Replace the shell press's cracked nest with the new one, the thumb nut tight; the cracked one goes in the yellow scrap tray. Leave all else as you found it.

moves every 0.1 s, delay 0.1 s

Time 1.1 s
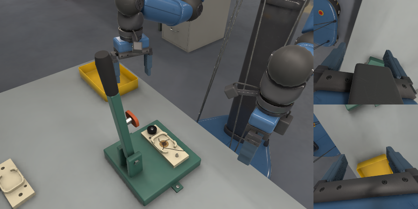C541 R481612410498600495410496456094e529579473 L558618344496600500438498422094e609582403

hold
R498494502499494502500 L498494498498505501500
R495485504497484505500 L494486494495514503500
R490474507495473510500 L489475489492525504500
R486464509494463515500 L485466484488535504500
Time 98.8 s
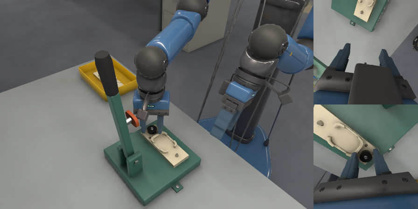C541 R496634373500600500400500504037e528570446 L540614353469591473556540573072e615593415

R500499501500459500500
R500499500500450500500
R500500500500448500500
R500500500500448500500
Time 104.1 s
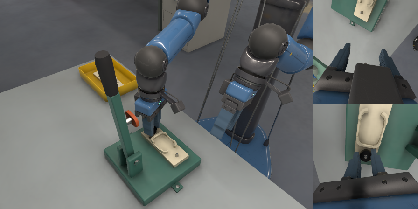C541 R496634373500600500445500417027e528570446 L540613353469591473556540573072e615593415

R500500500500521500500
R500500500500522500500
R500500500500521500500
R499499500500514500500
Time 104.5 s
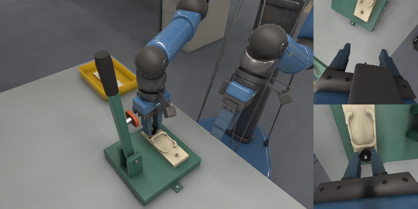C541 R496634373500600500422500437027e528570446 L540613353469591473556540573072e615593415

hold
hold
R500499500500502501540
R500499500500502501540
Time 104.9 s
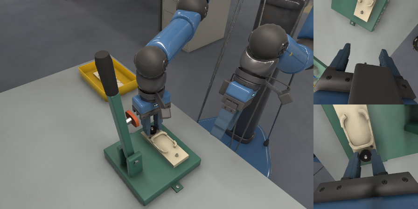C541 R496634373501600500416500446028e528570446 L540614353469591473556540573072e615593415

R500500500500502500540
R500500500500502500540
R499500500500501500540
R500500500500500500528
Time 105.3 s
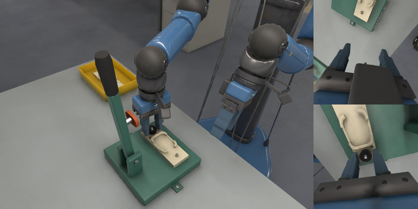C541 R496634373500600500415500447049e528570446 L540613353469591473556540573072e615593415

hold
hold
R500498501
R500490501
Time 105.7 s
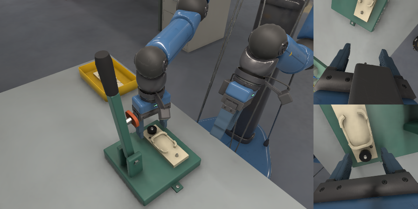C541 R496634373500600500415500447070e528570446 L540614353469591473556540573072e615593415

R498481502499501501500
R491475509496503503500
R484473518493505505500
R478477526490507507500
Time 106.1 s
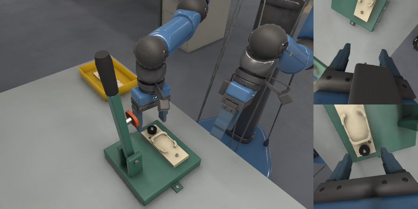C541 R495627374498600497414497449070e529573449 L540614353469591473556540573072e615593415

R474482529488508508500
R473485530488508508500
R473485529488508507500
R475486527488507507500
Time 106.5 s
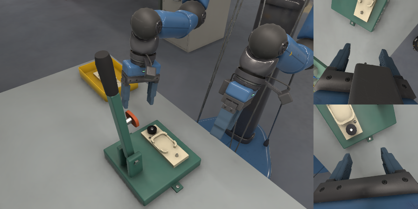C541 R484618386486597481410479461070e531583464 L540613353469591473556540573072e615593415

R478487524489506506500
R484490518492504504500
R489494512494503503500
R493496507497502502500
